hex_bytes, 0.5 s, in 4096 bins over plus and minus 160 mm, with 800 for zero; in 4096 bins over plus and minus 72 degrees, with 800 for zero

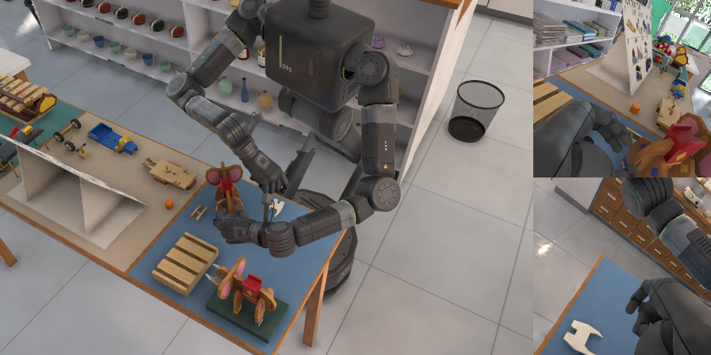R 5 1043 896, 2 100 1, 85 -1 -53, 35, tips 15 13 111, 15 81 112, 6 43 74, -10 40 66, -21 39 59. L -105 1056 812, -16 52 84, 98 0 19, 21, tips 15 -30 123, 23 -66 125, 6 -66 125, -10 -41 65, -22 -39 59. Base. Camera 1149, 0 74 67, 100 0 0

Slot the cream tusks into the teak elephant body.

809847B5D81C7DE7C0A2D800800800800800800800800800800800800800800800802800802800800800B8F800800800800800800800800800800800800800800800800800800
